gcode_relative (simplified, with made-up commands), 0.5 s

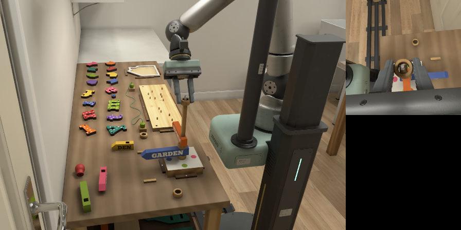R -52 363 252, -64 0 -76, 0 100 0, 30. Base. Camera -915 607 679, 86 -21 -48, -21 -98 4

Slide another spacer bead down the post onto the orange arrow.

G91 G1 X0.2 Y0.0 Z-81.1 A0.0 B0.0 C0.0 S19.6
